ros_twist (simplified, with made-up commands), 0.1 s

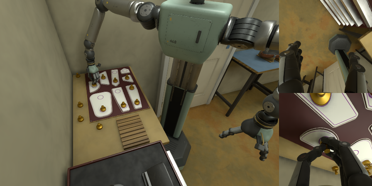R 203 -650 904, 15 10 -98, -7 99 9, 3, tips 0 -8 143, 23 -2 143, 0 12 147, -23 5 146. L 380 380 1116, -1 0 -100, 0 -100 0, 126, tips 0 76 145, 23 -74 147, 0 -74 147, -23 -74 147. Base. Camera 866 166 1676, -64 -37 -67, -51 86 2

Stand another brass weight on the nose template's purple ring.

right_twist: {linear: {x: -0.010, y: -0.008, z: -0.039}, angular: {x: 0.00, y: 0.00, z: 0.00}}
right_gripper: {position: 0.000}
right_thumb: {thumb_x: 0.000, thumb_y: -0.030, thumb_z: 0.019}
right_index: {index_x: 0.000, index_y: 0.000, index_z: 0.000}
right_middle: {middle_x: 0.000, middle_y: 0.027, middle_z: 0.011}
right_ring: {ring_x: 0.000, ring_y: 0.026, ring_z: 0.020}
left_twist: {linear: {x: -0.005, y: 0.002, z: 0.001}, angular: {x: 0.00, y: 0.00, z: 0.00}}
left_gripper: {position: 0.126}
left_thumb: {thumb_x: 0.000, thumb_y: 0.000, thumb_z: 0.000}
left_index: {index_x: 0.000, index_y: 0.000, index_z: 0.000}
left_middle: {middle_x: 0.000, middle_y: 0.000, middle_z: 0.000}
left_ring: {ring_x: 0.000, ring_y: 0.000, ring_z: 0.000}
cmd_vel: {linear: {x: 0.000, y: 0.000}, angular: {z: 0.00}}
